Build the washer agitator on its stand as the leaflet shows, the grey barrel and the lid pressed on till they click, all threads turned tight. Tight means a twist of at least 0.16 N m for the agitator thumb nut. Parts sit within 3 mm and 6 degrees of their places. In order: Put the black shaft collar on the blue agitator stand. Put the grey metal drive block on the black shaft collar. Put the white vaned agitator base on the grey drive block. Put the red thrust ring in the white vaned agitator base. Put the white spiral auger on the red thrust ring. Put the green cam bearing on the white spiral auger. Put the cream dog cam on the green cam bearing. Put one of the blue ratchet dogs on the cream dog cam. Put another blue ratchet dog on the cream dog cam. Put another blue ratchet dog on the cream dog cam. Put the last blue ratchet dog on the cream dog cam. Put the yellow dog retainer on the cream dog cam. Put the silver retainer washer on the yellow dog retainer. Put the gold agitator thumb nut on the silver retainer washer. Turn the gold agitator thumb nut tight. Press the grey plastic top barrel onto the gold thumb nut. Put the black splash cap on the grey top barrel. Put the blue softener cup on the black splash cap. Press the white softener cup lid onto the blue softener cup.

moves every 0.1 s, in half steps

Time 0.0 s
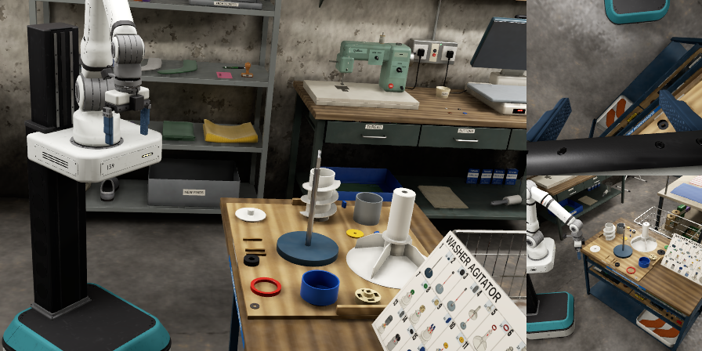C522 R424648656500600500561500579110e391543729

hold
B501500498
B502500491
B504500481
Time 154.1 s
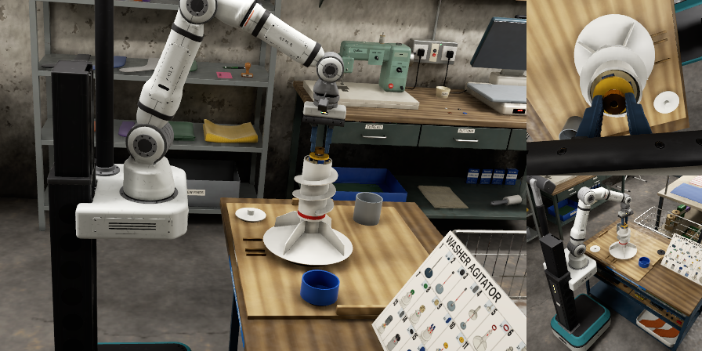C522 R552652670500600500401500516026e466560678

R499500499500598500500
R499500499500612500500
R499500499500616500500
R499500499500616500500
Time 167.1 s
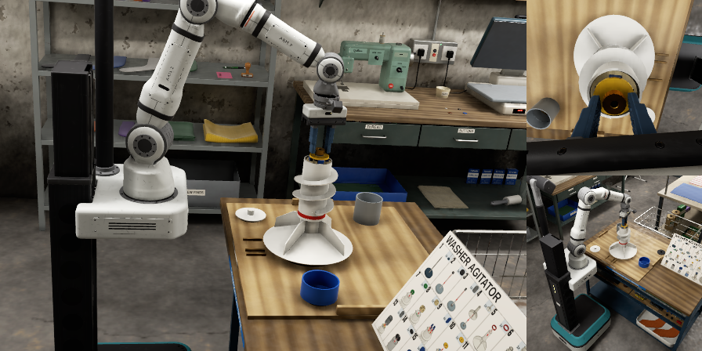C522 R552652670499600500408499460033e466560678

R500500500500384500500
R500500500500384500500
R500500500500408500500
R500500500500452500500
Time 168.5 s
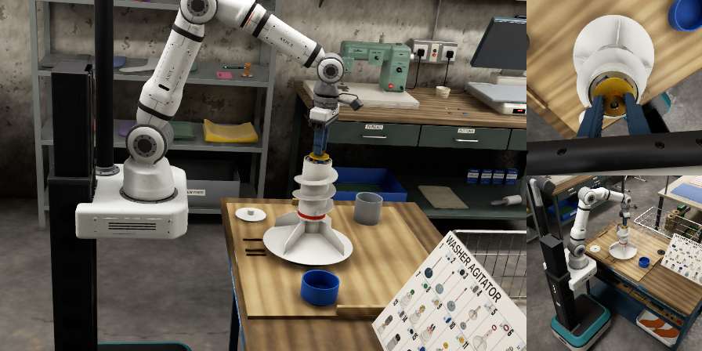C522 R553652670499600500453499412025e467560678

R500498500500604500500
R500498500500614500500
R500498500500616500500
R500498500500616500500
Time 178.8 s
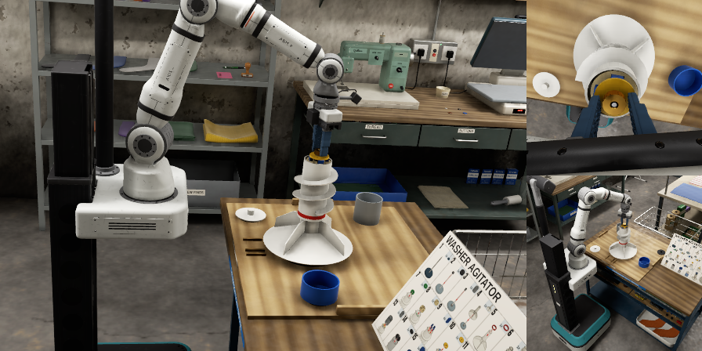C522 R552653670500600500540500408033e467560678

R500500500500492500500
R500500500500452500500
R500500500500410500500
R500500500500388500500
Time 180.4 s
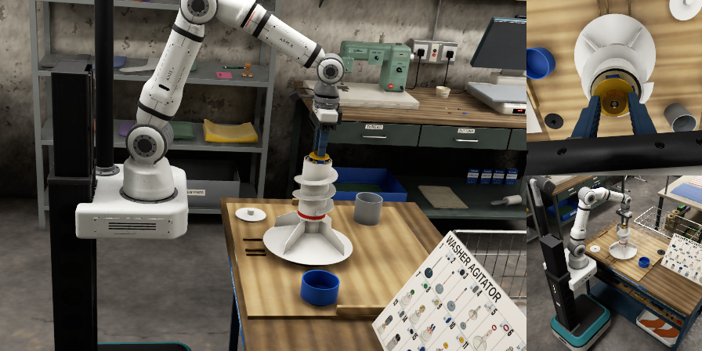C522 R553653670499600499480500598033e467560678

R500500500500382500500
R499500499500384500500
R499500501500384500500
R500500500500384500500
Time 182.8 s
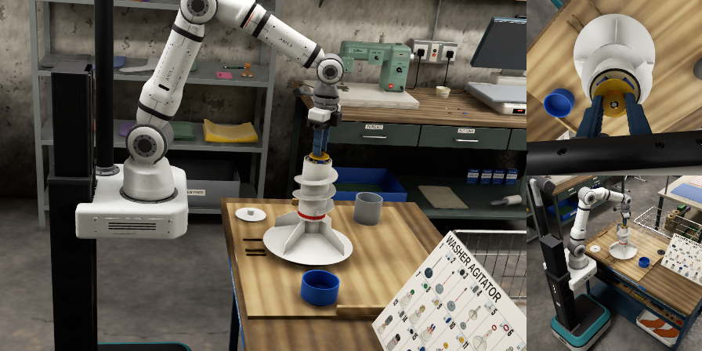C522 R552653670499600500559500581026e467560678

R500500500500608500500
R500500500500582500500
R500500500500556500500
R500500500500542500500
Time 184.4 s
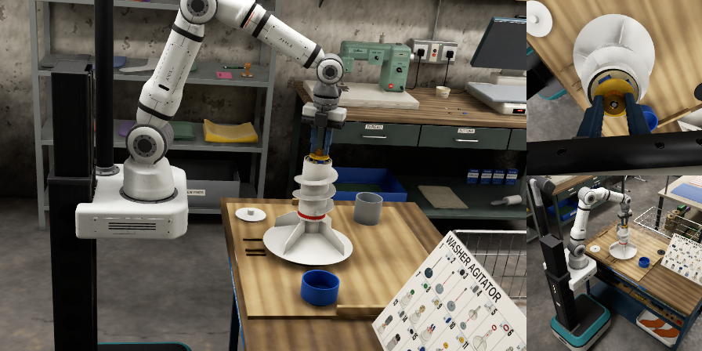C522 R552653670500600500594500466025e467560678

R500500500500500500500
hold
hold
hold
hold
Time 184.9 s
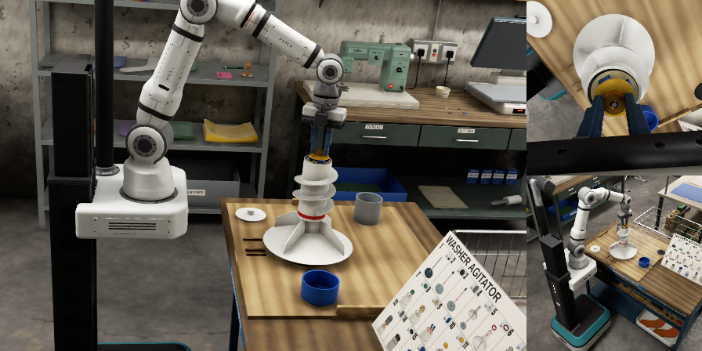C522 R552653670500600500594500466025e467560678

R500500500500514500500
R500500500500528500500
R500500500500536500500
R500500500500534500500
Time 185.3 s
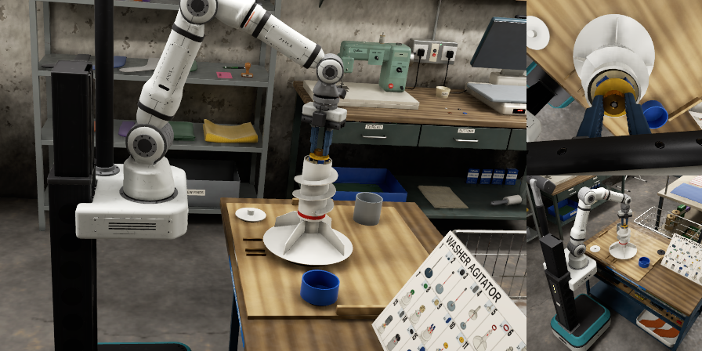C522 R552653670500600500586500450025e467560678

R500500500500528500500
R500500500500518500500
R500500500500510500500
hold
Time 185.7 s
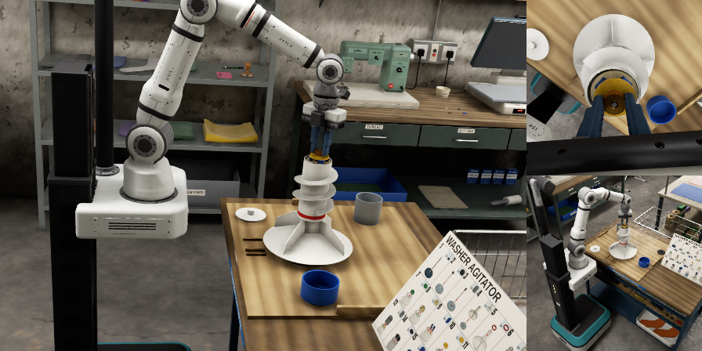C522 R552653670500600500581500441025e467560678

hold
R500500500500502500512
hold
hold
hold
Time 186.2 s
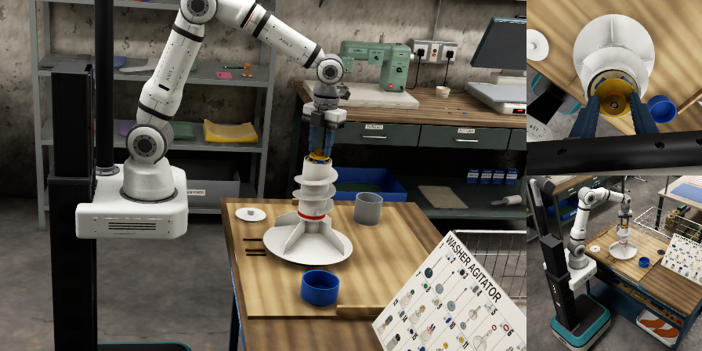C522 R552653670500600500580500441037e467560678

R500498500
R500490500
R500480500
R503464503
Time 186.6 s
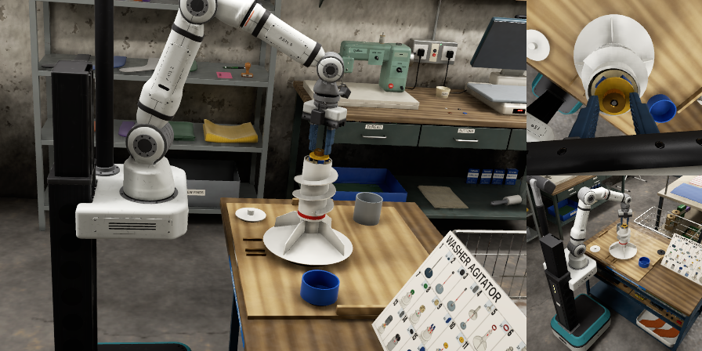C522 R552651670499600500580500440037e466560678

R510454513500500500540
R530476535500498500540
R550512558500498500540
R565548573500498500540
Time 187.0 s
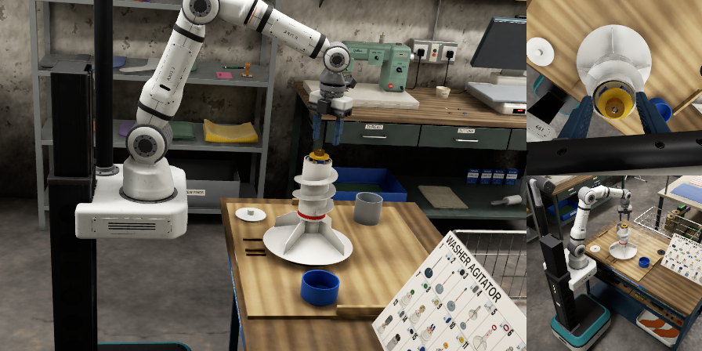C522 R558647676500600500581500441058e470561680

R571566579500498500540
R570574580500496500533
R570578580501496499500
R570578580501496499500
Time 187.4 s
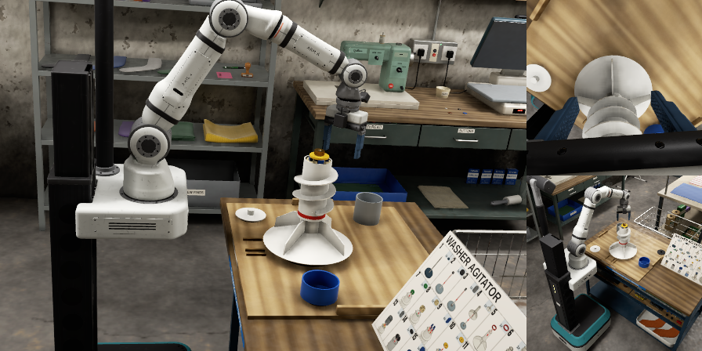C522 R573661693499600500582500443094e487569686

R570578580501496499500
R570578580500496500500
R570580580501496499500
R570580580501496499500
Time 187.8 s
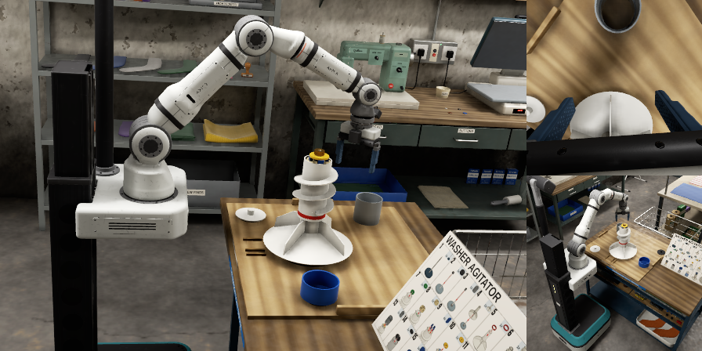C522 R587678710499600500584501445100e503582694

R570580580501494499500
R570582577
R564582572
R547572552500498497500
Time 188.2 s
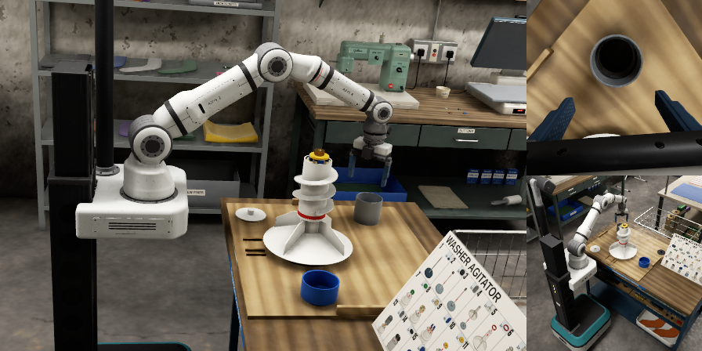C522 R601695726499600500585501448100e518602703

R530556532
R514532514
R506516506
R501506501
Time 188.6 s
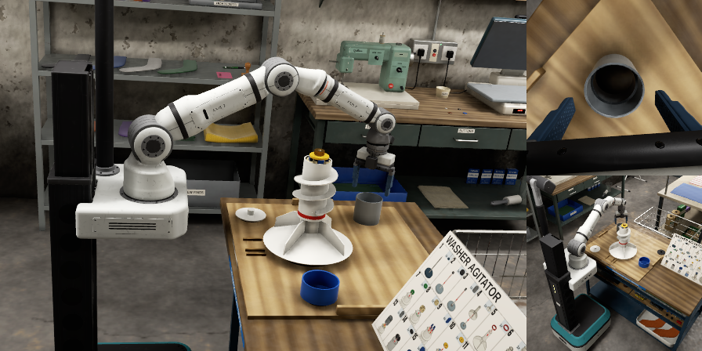C522 R605703730500600500586500448100e522610706

hold
hold
hold
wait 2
R499508499
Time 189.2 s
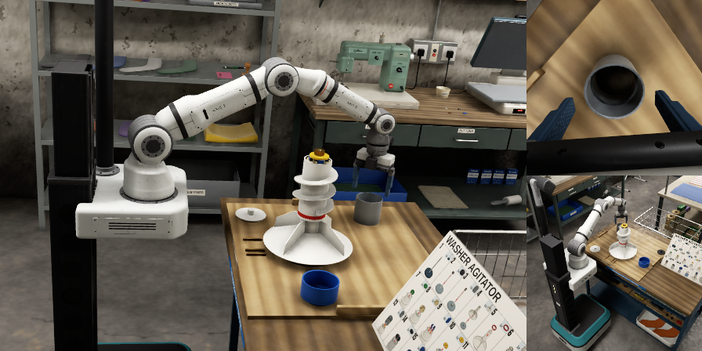C522 R605703730500600500586500448100e522610706

R499520499
R499540499
R500552500501498501500
R500550500
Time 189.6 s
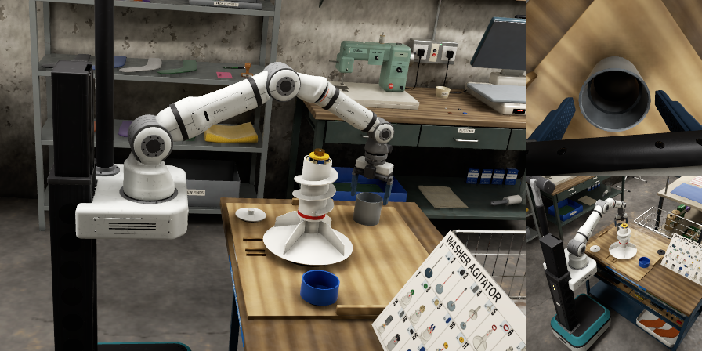C522 R605712730499600500586501449100e523614707

R500536500500500500500
R500520500
R499510501500500500468
hold
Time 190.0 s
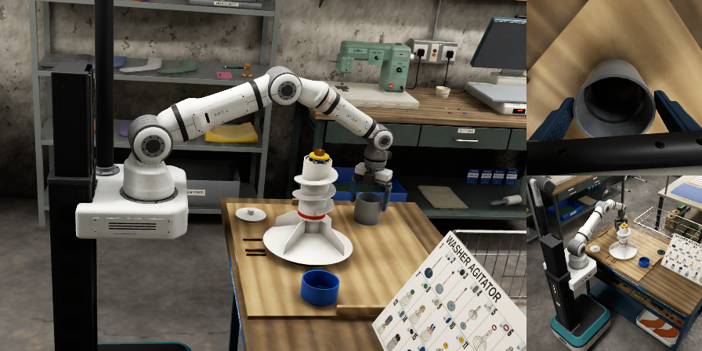C522 R605716730499600500586501449093e525617707

hold
hold
hold
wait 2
R500490500
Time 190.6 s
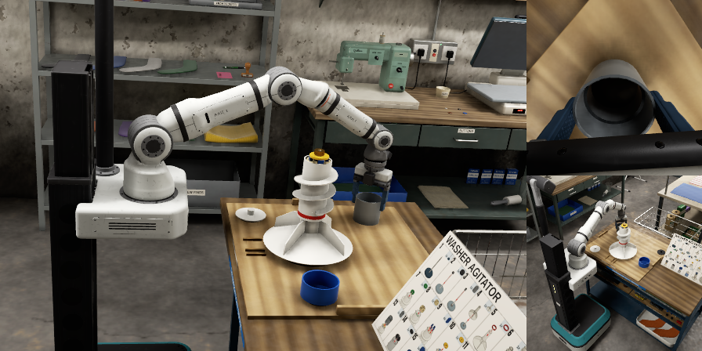C522 R605716730499600500586501449085e525617707

R499476499
R493440493
R487406485
R479382473
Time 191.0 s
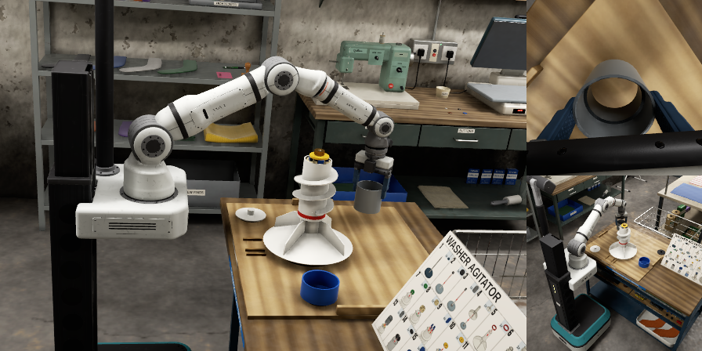C522 R603702728500600500586500449085e522610706

R469378466
R463380458
R459384454
R456386448
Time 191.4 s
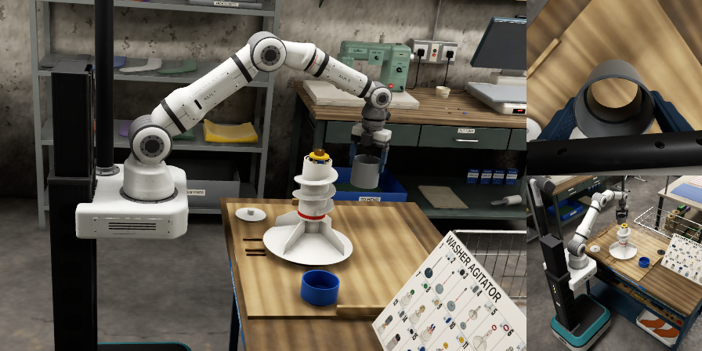C522 R596678719500600500586500449085e511592700

R452388447
R449392441
R446396438
R443402435
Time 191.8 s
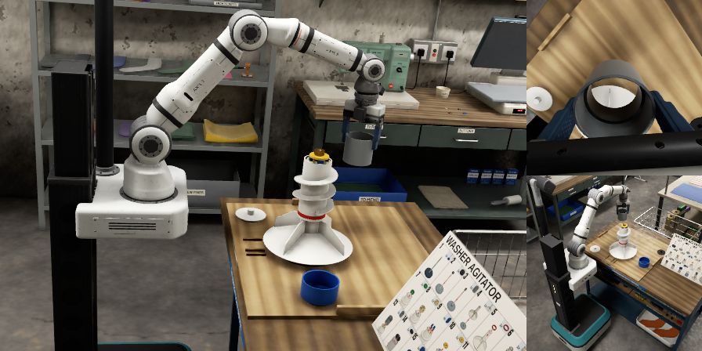C522 R585655707500600500586500449085e498577692

R440404432
R436410428
R435416424
R429426418
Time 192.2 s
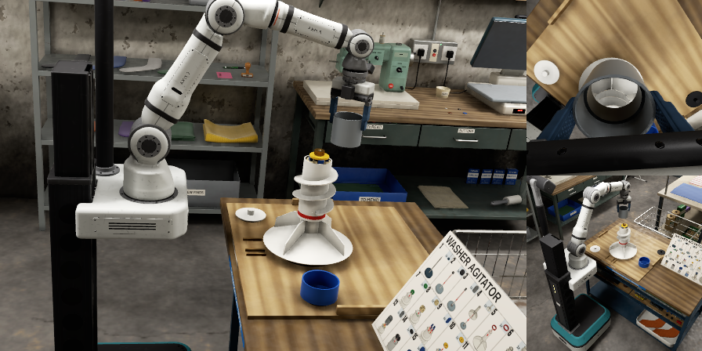C522 R572637692500600501586500449085e482566685

R425438414
R420460410
R422482411
R442508431
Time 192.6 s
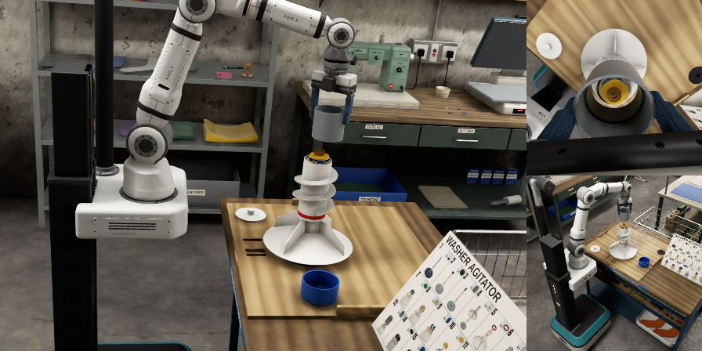C522 R555630674500600501586500449085e465559680

R464526456
R486526480
R494516492
R499508499
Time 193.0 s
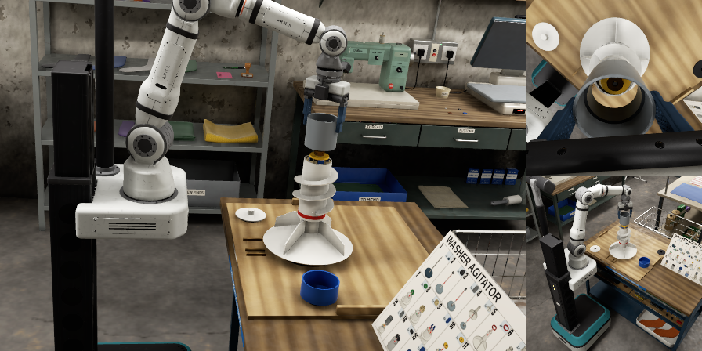C522 R552635670499600500586501449085e462558678

R500506500
R500504500
hold
hold
hold
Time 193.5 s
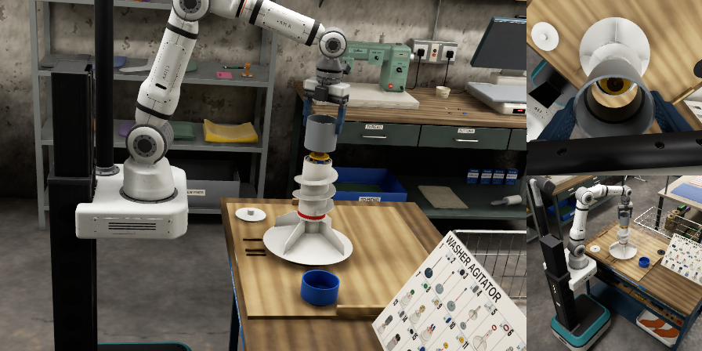C522 R552636670499600500586501449085e462558678

R499504501
R499512501
R499522501
R500530500
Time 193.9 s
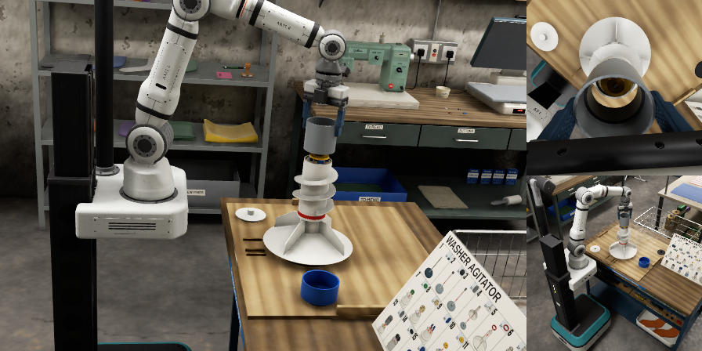C522 R552638670499600500586501449085e462559678

R500532500
R500528500
R500522500
R500518500
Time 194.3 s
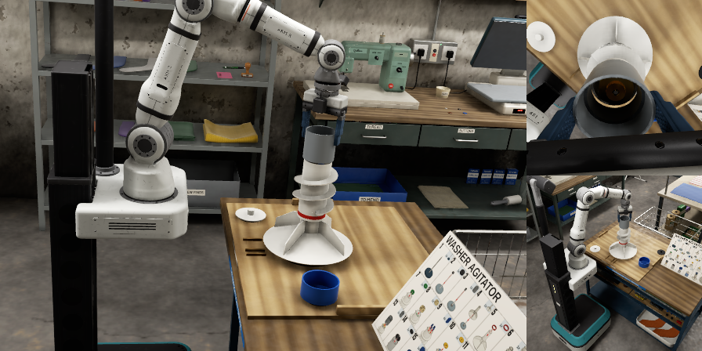C522 R552644670499600500586501449085e464559678

R500514500
R500510500
R500506500
R500504500
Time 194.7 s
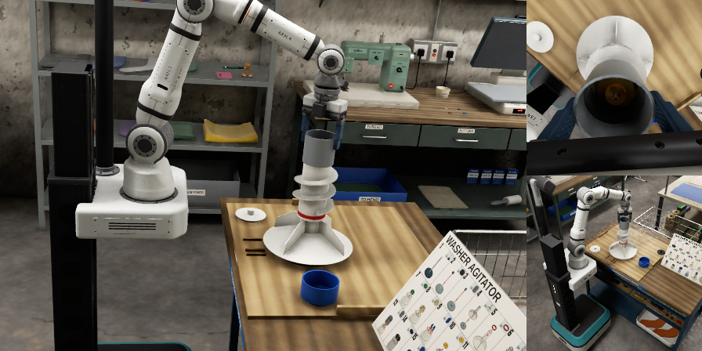C522 R552647670499600500586501449085e464559678

hold
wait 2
R500504500
R500510500
R500516500
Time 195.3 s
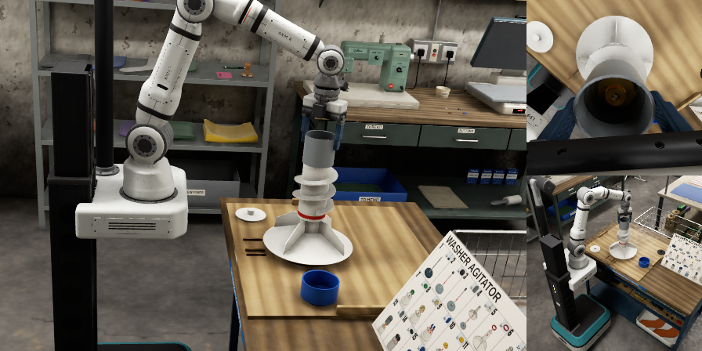C522 R552647670500600500586501449085e465559678

R501522499
R503526500
R503532500
R503536500
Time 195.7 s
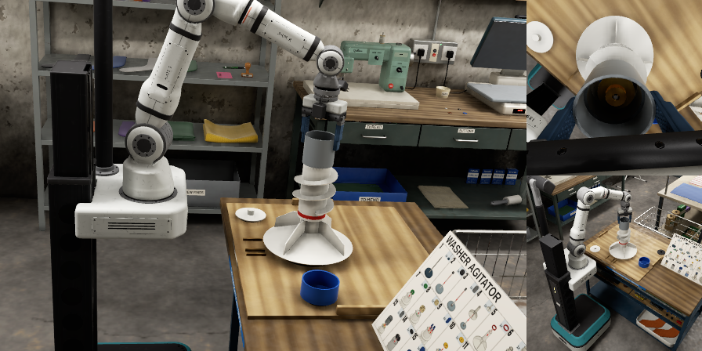C522 R552648670500600500586501449085e465559678

R503540500
R503542500
hold
hold
R501538499
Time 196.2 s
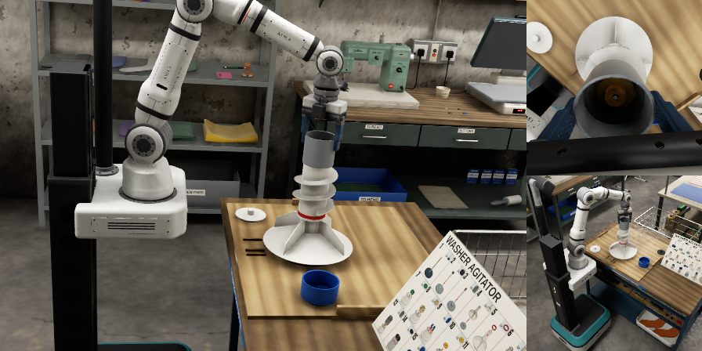C522 R552648670500600500586500449085e465559678

R501528499
R500516500
R499508499
R497502497
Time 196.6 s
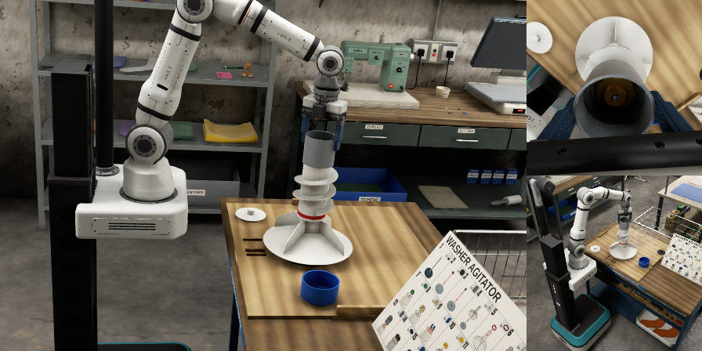C522 R552648670500600501586500449085e465559678

R497500497
R499500499
hold
hold
R499500499499500501510
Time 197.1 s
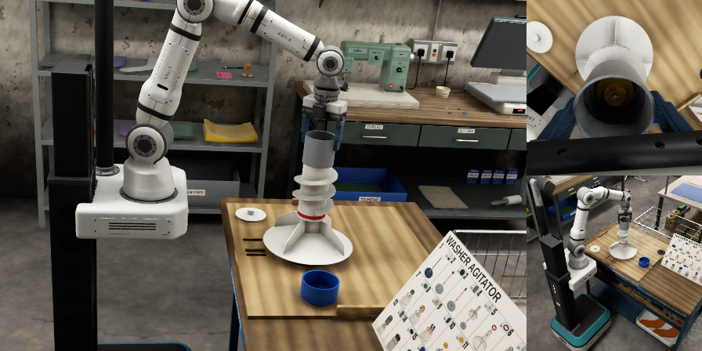C522 R552648670500600501586500449085e464559678

hold
hold
hold
R500496500
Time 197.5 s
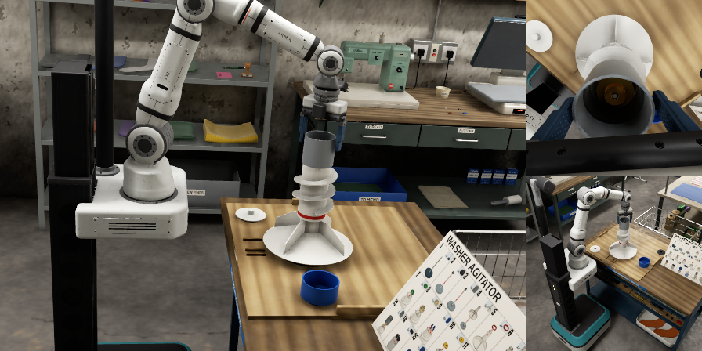C522 R552648670499600500586500449095e465559678

R500488500
R500474500
R500458500
R504440496500496500500
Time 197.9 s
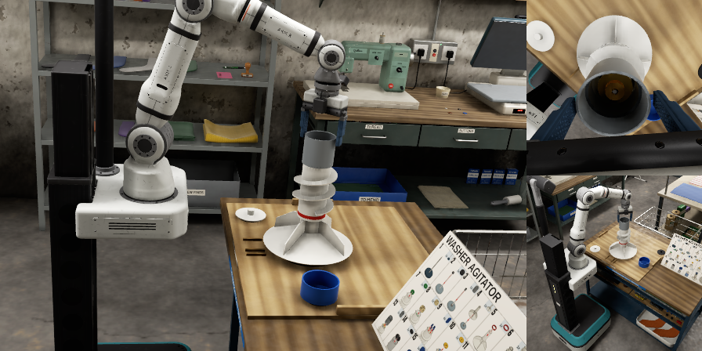C522 R552642670499600500586501449095e463559678

R513424487500490500500
R534432466499482501460
R561462442496474501460
R580500422496466501460
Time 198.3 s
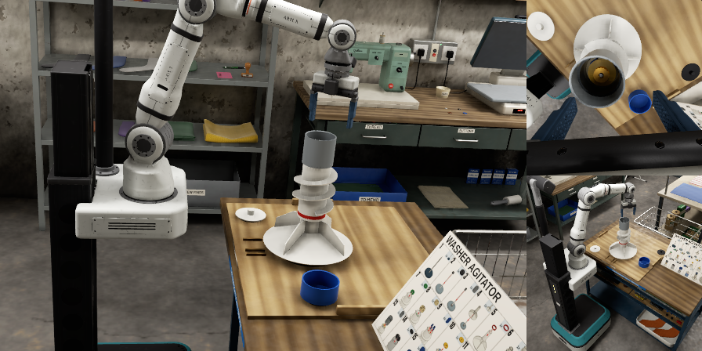C522 R559629663499600499591500459090e468560676

R587532415496460501460
R584556415493454501460
R582572418493450501460
R577582425493446499467
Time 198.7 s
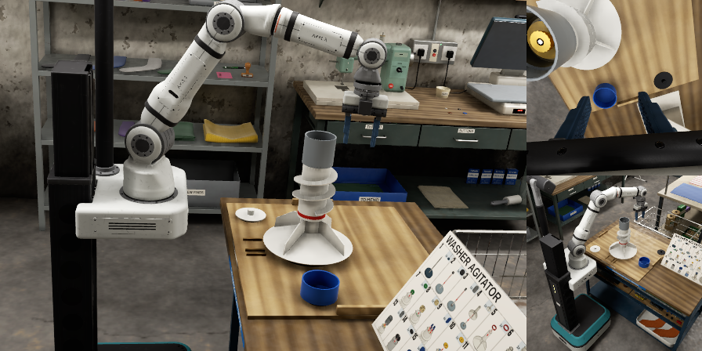C522 R576639646498600495600501490054e487570669

R573590426493444499500
R569594430492442497500
R568598435492442497500
R565602437493442496500
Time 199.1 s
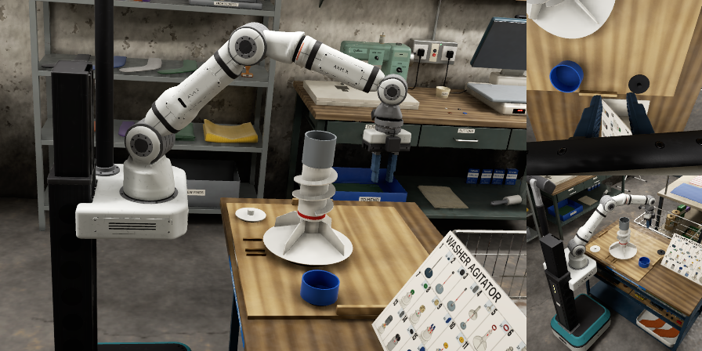C522 R591658632502600490595501531030e502582662

R562604440493442496500
R562608443494444494500
R559610446494446494500
R555614450494448494500
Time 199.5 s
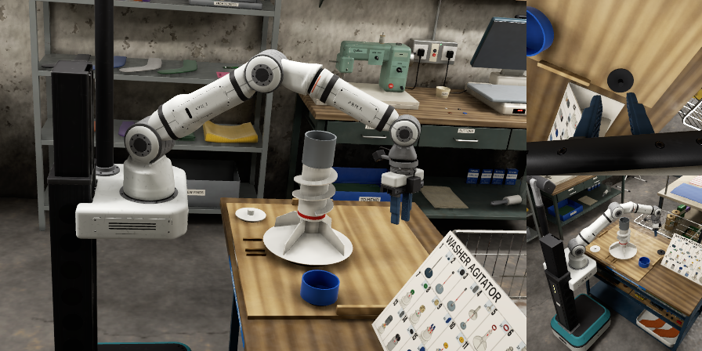C522 R604680620509599489575500566030e514597655

R552616453494450494500
R549618456496454493500
R545620460497460494500
R534606469497468494500
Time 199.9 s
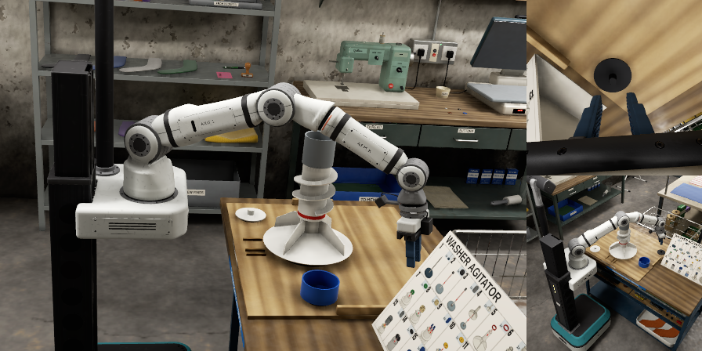C522 R614704610516598491550500587030e523617648

R521580482499480496500
R511548491500490497500
R504526499499494499500
R501512499
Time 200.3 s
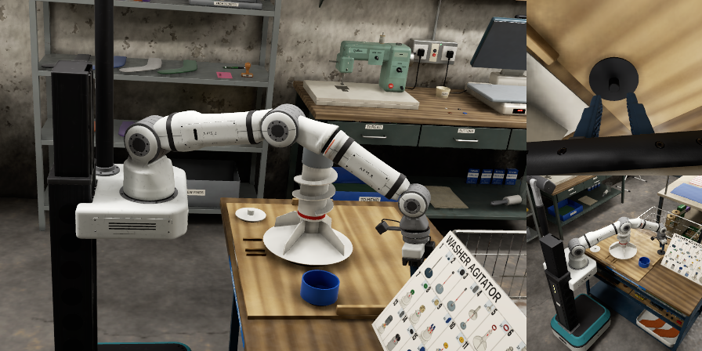C522 R617716608518598492541500591030e525627645

R500504500
hold
hold
hold
R500506500
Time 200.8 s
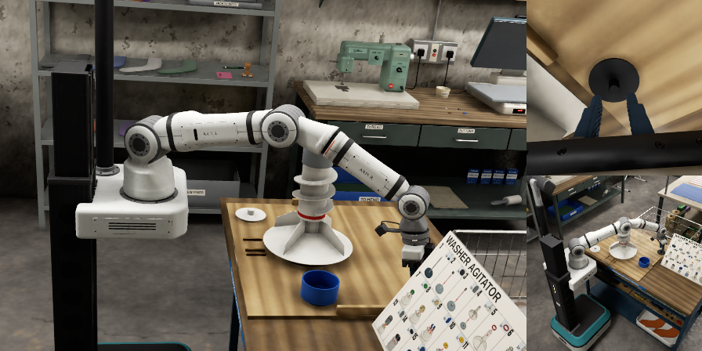C522 R617717608518598492540500591030e526627645

R500516500
R501530501
R501538501501500499500
R499536501
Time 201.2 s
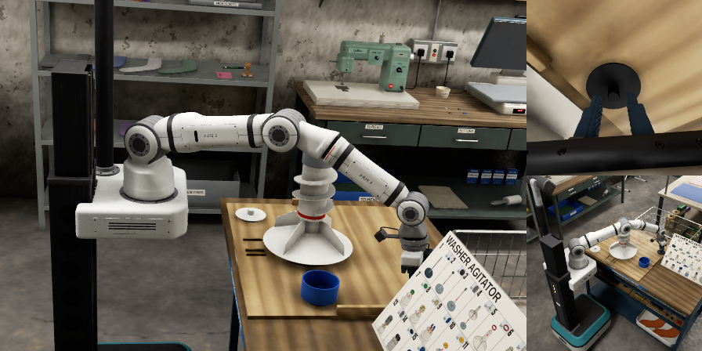C522 R618722608519598492540500592030e526631645

R499524499
R500514500
R500508500500500500479
hold
